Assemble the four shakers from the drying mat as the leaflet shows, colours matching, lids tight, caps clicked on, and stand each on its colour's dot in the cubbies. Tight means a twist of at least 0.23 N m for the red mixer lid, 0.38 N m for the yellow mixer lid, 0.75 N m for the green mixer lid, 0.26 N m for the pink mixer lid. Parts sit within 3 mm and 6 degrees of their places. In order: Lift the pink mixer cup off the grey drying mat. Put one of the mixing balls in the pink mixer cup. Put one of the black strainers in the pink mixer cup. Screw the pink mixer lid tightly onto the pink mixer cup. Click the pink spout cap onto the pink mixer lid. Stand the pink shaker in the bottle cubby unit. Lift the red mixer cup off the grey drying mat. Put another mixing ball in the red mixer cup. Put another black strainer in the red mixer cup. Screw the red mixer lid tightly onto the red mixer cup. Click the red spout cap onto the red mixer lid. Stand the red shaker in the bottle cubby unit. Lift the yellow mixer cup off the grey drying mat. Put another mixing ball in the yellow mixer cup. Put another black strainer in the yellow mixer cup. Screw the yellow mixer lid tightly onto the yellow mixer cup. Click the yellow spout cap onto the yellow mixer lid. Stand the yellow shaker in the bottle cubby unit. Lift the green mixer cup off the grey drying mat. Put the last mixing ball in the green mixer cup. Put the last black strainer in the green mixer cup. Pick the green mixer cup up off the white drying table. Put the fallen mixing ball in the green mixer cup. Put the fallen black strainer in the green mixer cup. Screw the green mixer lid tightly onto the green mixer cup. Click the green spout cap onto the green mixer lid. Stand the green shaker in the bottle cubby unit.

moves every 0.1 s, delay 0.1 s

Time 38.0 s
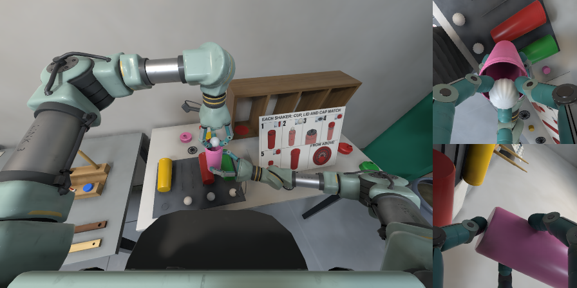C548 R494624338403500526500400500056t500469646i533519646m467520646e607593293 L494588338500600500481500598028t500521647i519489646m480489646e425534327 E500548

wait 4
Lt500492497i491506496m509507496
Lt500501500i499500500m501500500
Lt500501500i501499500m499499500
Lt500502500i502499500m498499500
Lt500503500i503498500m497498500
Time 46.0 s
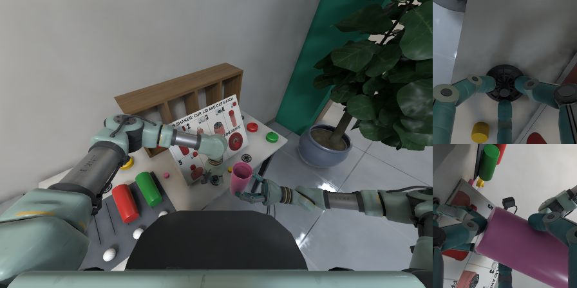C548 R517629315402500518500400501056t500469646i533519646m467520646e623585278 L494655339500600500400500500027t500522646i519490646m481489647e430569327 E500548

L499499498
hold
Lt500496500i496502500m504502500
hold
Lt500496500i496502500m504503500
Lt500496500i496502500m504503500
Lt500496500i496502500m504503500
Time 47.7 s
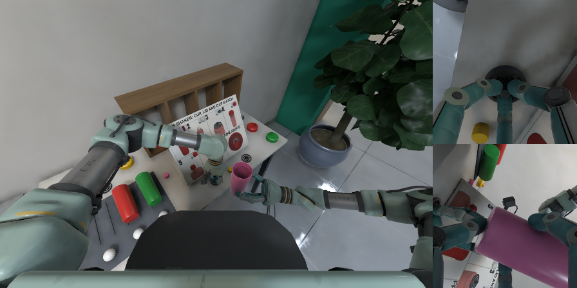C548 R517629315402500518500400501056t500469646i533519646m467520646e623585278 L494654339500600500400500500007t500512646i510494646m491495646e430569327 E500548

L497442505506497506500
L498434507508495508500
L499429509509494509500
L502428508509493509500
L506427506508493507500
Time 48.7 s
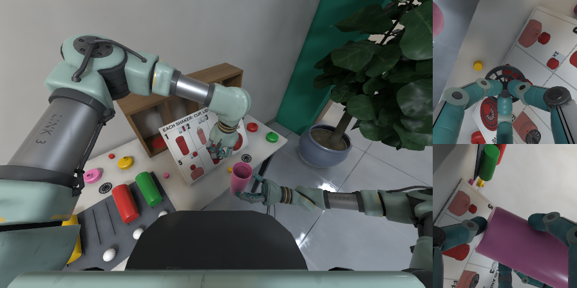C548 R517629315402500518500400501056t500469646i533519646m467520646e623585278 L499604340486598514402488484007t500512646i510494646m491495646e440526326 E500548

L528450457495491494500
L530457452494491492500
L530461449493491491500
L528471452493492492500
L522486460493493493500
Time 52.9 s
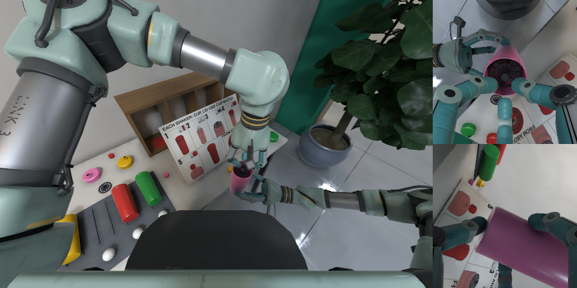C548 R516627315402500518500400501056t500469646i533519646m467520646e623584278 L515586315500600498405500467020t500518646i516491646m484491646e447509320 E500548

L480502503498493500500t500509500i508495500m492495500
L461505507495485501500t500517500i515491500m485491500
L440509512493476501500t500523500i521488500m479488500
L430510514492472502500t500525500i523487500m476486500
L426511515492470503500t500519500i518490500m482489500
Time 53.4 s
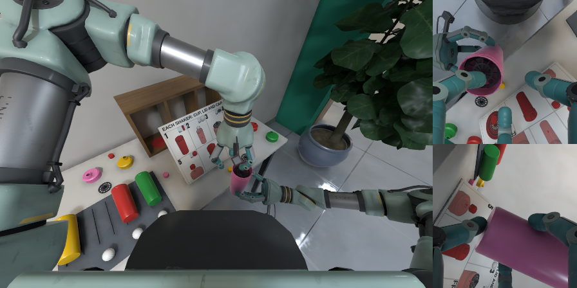C548 R516628315402500518500400501056t500469646i533519646m467520646e623584278 L501588318500600492414496449067t500543646i536479647m464479647e433510320 E500548

L425511515492470505500
L426511515492469506500i505497500e439510490
L426510515492469506500m498499500e442510487
L426510516493469507500
L426511516494469507500
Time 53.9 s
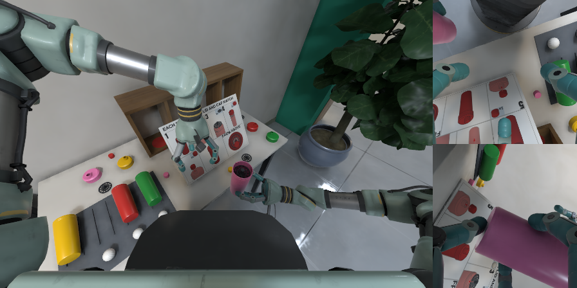C548 R517628315402500518500400501056t500469646i533519646m467520646e623585278 L475593324499598482439486422091t500554646i546473647m454473647e413512317 E500548

L426511517496469508500
L426511517496468508500
L426511517497468509500e456516480
L426512516498468509500e456523480
L426514516499467509500e457528480
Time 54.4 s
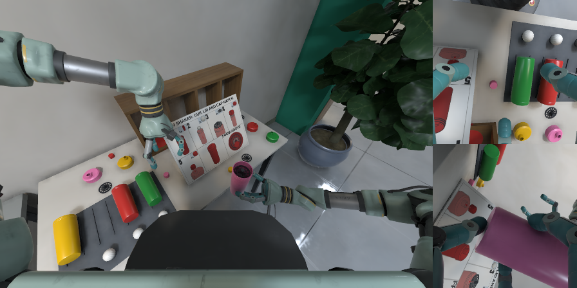C548 R517628315402500518500400501056t500469646i533519646m467520646e624585278 L444598331499597475484475404091t500554646i546473647m454473647e390517307 E500548

L426516515500467509500e460529479
L426517514501466509500e463528478
L427518512502466509500e466529478
L428520511503465509500e468528477
L428521510504465509500e472526478
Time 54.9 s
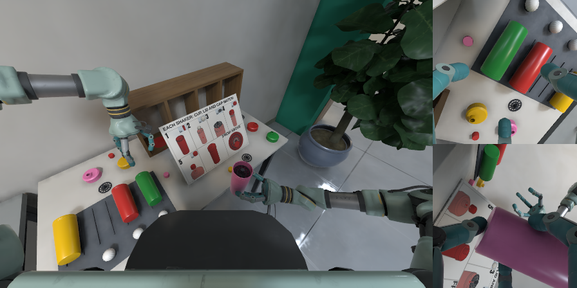C548 R517627315402500518500400501056t500469646i533519646m467520646e624584278 L418604337499597475527476407091t500554646i546473647m454473647e377525300 E500548

L428523509504465509500e474527477
L428523509505464508500e477526478
L429524508506463508500
L429524509507463507500
L429524509508462507500
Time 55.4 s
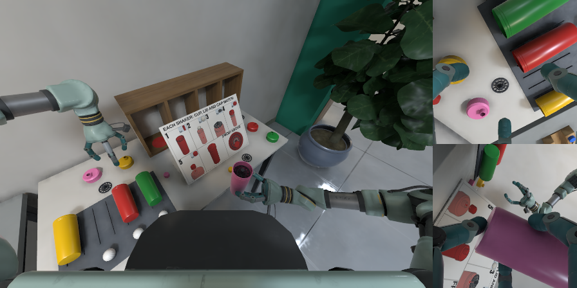C548 R517628315402500518500400501056t500469646i533519646m467520646e624585278 L390614342499598480570486430091t500554646i546473647m454473647e367536290 E500548

L429524509508462506500
L430524509509461505500
L430525510509461504500
L432528510509461503500
L436530510509463503500
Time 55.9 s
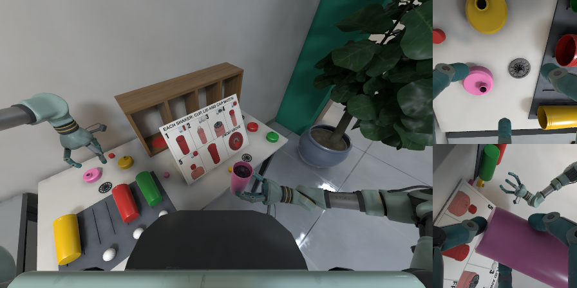C548 R517628315402500518500400501056t500469646i533519646m467520646e624585278 L362624346501600491597497475091t500554646i546473647m454473647e362543284 E500548

L450533508508469502500
L466533506507476502500
L483525503505485501500
hold
L499503500
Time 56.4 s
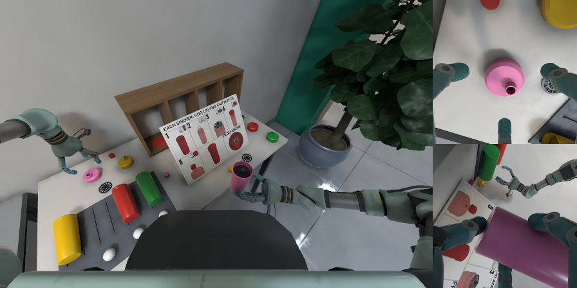C548 R517628315402500518500400501056t500469646i533519646m467520646e624585278 L345637349501600500599499512091t500554646i546473647m454473647e363552286 E500548

hold
hold
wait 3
L503498499
L504498498
hold
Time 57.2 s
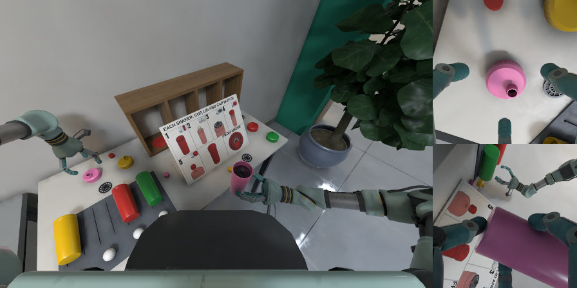C548 R517628315402500518500400501056t500469646i533519646m467520646e624585278 L345637350500600500599499513091t500554646i547473647m454473647e363552286 E500548

hold
hold
L501500498
L498509491
L495520484499500501500
L493530481
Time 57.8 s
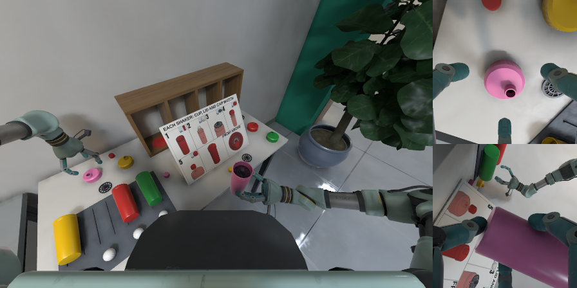C548 R517628315402500518500400501056t500469646i533519646m467520646e624585278 L345638349500600500599500513091t500554646i547473647m454473647e362553285 E500548

L494535484
L497533490
L499528495e507515510
L501520498
L501513499
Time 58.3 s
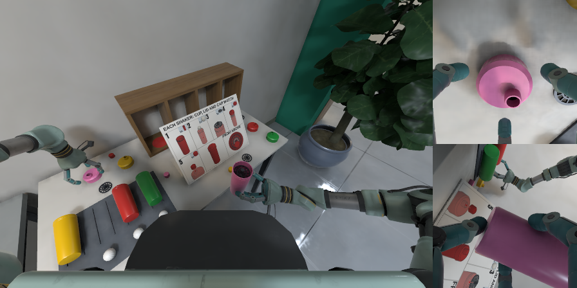C548 R517628315402500518500400501056t500469646i533519646m467520646e624585278 L343651344500600499599500513091t500554646i547473647m454473647e363559286 E500548

L501506499
hold
hold
hold
Lt500495500i497502500m503502500
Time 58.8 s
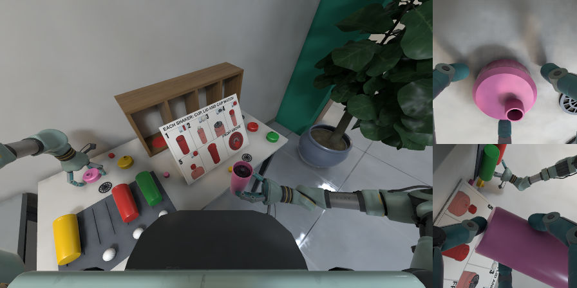C548 R517627315402500518500400501056t500469646i533519646m467520646e624584278 L343654344500600500599500513091t500554646i547473647m454473647e363560286 E500548

Lt500488500i490506500m510506500
Lt500488500i490506500m510506500
Lt500488500i490506500m510506500
Lt500489500i489506500m510506500
Lt500493499i490506498m510506498
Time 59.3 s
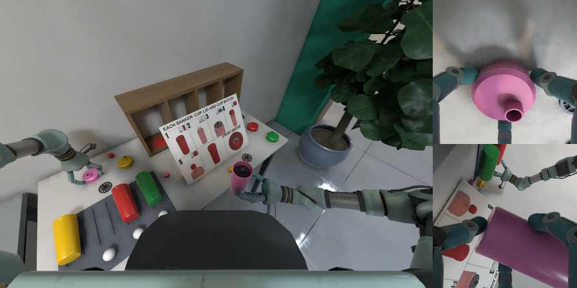C548 R517627315402500518500400501056t500469646i533519646m467520646e624584278 L343654344500600500599500513067t500540647i537479647m463479647e363560286 E500548

Lt500483495i476514492m524514492
Lt500472489i464521482m536521482
L501496499t500471489i463521482m537521482
L502482499500501500500i464521482
L505466498499503501500
L517452496497507502500m536521483e490477486
L532447493494512504500e491473487
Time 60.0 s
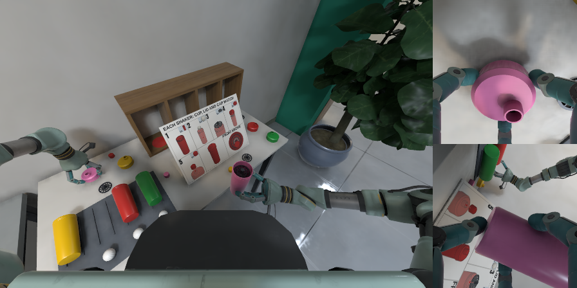C548 R517627315402500518500400501056t500469646i533519646m467520646e624584278 L344649344499600499599501511064t500539646i536480647m465479646e362555283 E500548

L547449491492515505500e495474491
L556454490491517506500e500474499
L562460490491517506500e504477507
L565465490491517505500e508478513
L567467490491517504500e512478519
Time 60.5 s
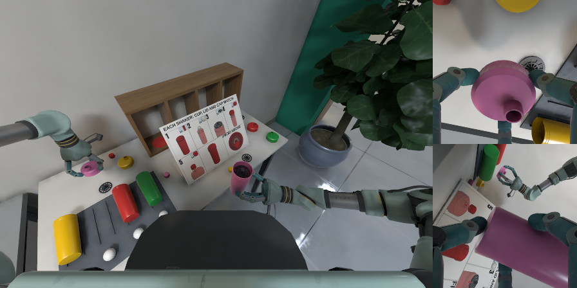C548 R517628315402500518500400501056t500469646i533519646m467520646e624585278 L362631341491599490599508490064t500539646i536480647m465479646e360546281 E500548

L568468490491517503500
L568469489491516502500
L568469489491516502500
L568469490492515501500
L568470490493515501500
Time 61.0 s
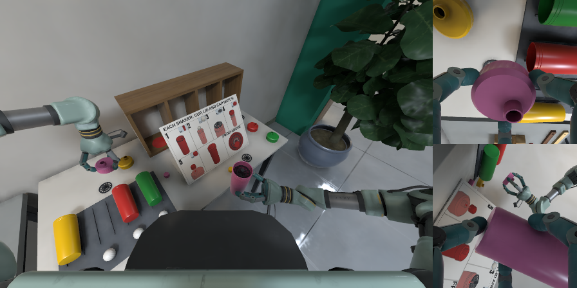C548 R517628315402500518500400501056t500469646i533519646m467520646e624585278 L388619337484597482594510467064t500539646i536480647m465479646e367536290 E500548

L568470490493515500500
L568471489494515499500
L568472489495514498500
L567473488496513498500
L567474487497513497500
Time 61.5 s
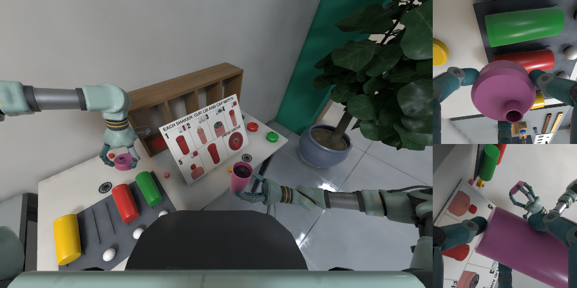C548 R517628315402500518500400501056t500469646i533519646m467520646e624585278 L415608333480595478585506448064t500539646i536480647m465479646e380526302 E500548

L568474486497512497500
L568475486498512496500
L568476485499512495500
L568477485500512495500
L568478484501512494500
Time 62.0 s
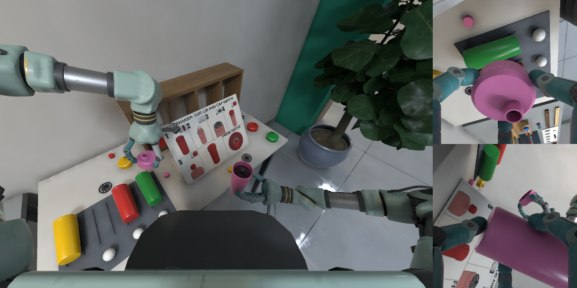C548 R517628315402500518500400501056t500469646i533519646m467520646e624585278 L441599328480596479575501434064t500539646i536480647m465479646e396516311 E500548

L568478484501511494500
L568478484502511493500
L568478485503510493500
L568479485504510493500e548488510
L568479485505510493500e549489508
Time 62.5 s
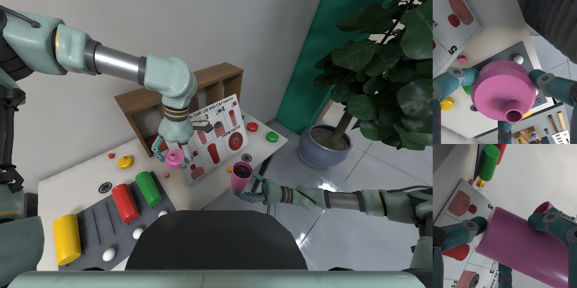C548 R517628315402500518500400501056t500469646i533519646m467520646e623585278 L469590322485597484564498423064t500539646i536480647m465479646e415509316 E500548

L568479485505510493500e549490506
L567479486506510493500e550489504
L567479486506510493500e551490502
L567481486507509492500
L565484486507509493500i464520483m536520483
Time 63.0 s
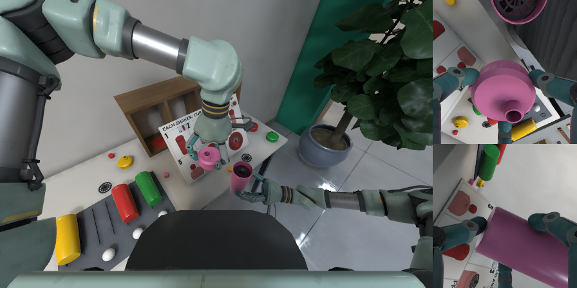C548 R517628315402500518500400501056t500469646i533519646m467520646e623584278 L493583318491599492554498416064t500539646i536480647m465479646e431505317 E500548

L556494488507508494500
L543503491506507495500
L526507494
hold
hold
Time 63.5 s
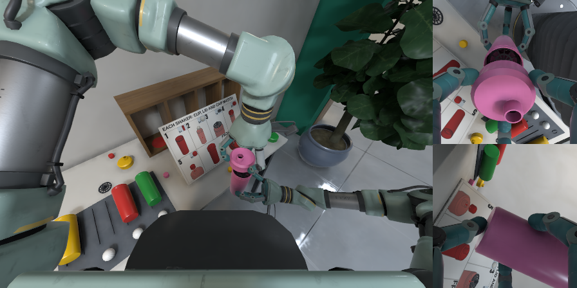C548 R516628315402500518501400501056t500469646i533519646m467520646e623585278 L514581314498600501545502411064t500539646i536479647m465479646e448503317 E500548

hold
hold
hold
L499499499
hold
L497500499
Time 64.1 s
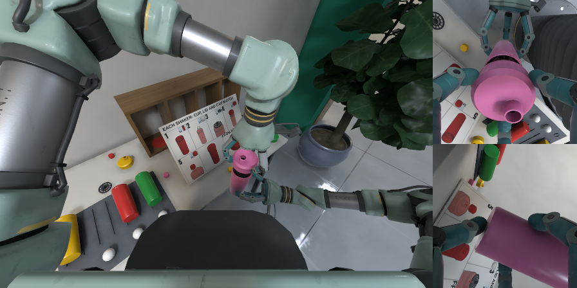C548 R516628315402500518500400501056t500469646i533519646m467520646e623585278 L516582314499600501544502410064t500539646i536479647m465479646e449503317 E500548

L496500499
hold
L497499499
hold
hold
L499508500499500496500
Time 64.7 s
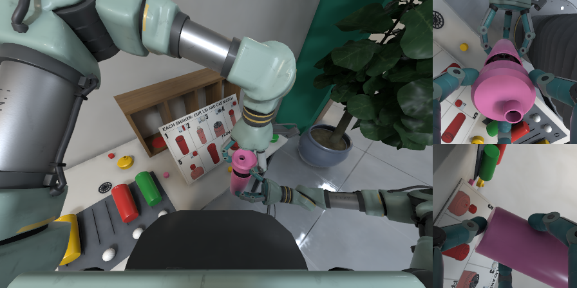C548 R516628315402500518500400501056t500469646i533519646m467520646e623585278 L515582314499600501545502410064t500539646i536479647m465479646e448504317 E500548

L498516500499500493500
L497522500499500491500e482528516
L495521500499500492500
L496517500i463519483
L498512499
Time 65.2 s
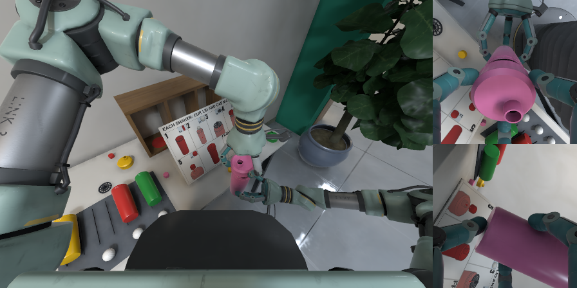C548 R516628315402500518500400501056t500469646i533519646m467520646e623585278 L515589314508600500544496410064t500539646i535479647m465479646e443512321 E500548

L503507498500500499500
L507504497
L507503497501500503500
L505503498501500506500
L501504499501500508500
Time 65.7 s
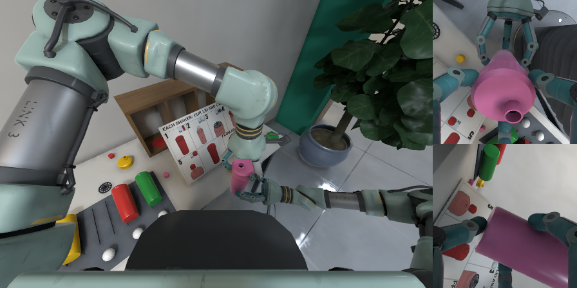C548 R517628315402500518501400501056t500469646i533519646m467520646e623585278 L516592314506600500544497410064t500538646i535478647m464479646e446513322 E500548

L499505499501500508500
L497506499i464521483
L497504499
L497503499
hold
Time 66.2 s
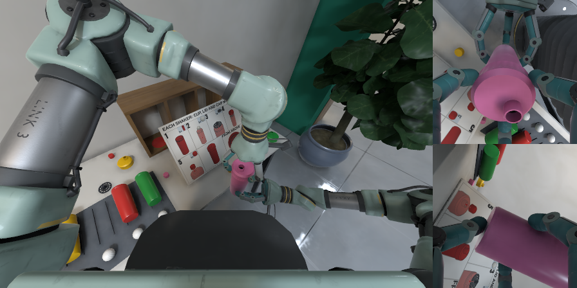C548 R516628315402500518501400501056t500469646i533519646m467519646e623585278 L516594314499600501545501410064t500538646i535479647m464479646e450512321 E500548

L498500499
L499500499500500500500
hold
hold
R499498499500498500500 L498500499500513500500
R499498500500495500500 L498500499500528500500
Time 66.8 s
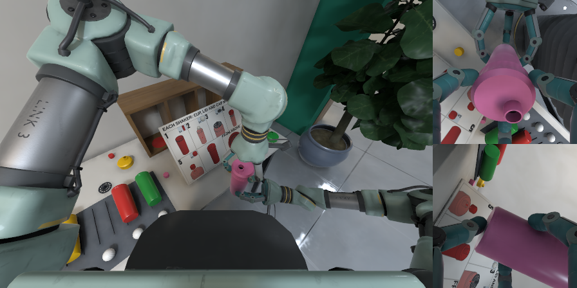C548 R516628315402500518500400501056t500468646i533519646m467519646e623585278 L516594314498600501545501410064t500538646i535479647m464479646e451512321 E500548

R499498500501492500500 L498500499499547500500m537519483e494528512
R499498501501491500500 L499500499499560500500
R499498501501490500500 L499500499499569500500
R499498501500489500500 L499500499499572500500i465522483m538518483e496540513
R498498500500489499500 L499500498499574501500
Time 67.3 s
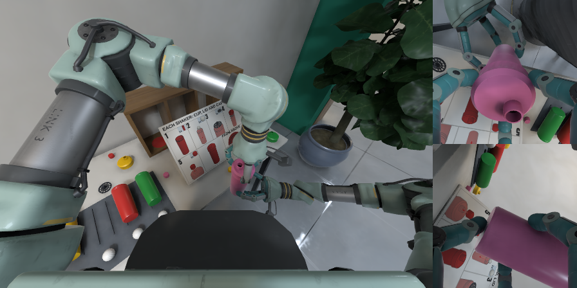C548 R517628315400500508501400500056t500468646i533519646m467519646e622583282 L516594314499600501479500402064t500538646i535478647m464480646e449520324 E500548

R499498500500488499500 L499500498499574501500
R498498501501489499500 L499500498499574500500e499541509
R498498501500488500500t500508498 L499500498499574500500
R498498501500489500500 L499501499499574500500e500543507
R498498501500489500500 L499500499499574500500
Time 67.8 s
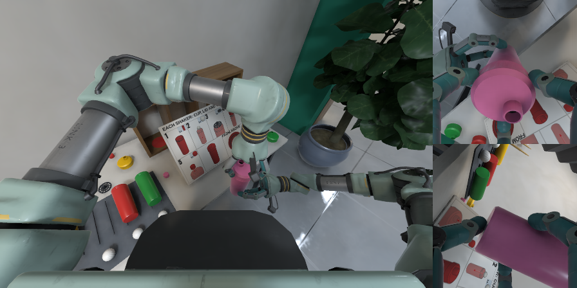C548 R517627315400500492500400500056t500468646i533519646m467519646e618580289 L516595314498600501406499465064t500538646i536480647m465478646e448534328 E500548

R499498501500489499500 L499500498498574500500e505539503
R499498501500489499500m534492486 L499500498498574501500t500473490i463520482m536520483
R499499501500489499500e491497512 L499500498499574501500e507539501
R498498501500489499500e484497519 L500500498499574500500
R498498501500489500500 L500500498499574500500e506528499
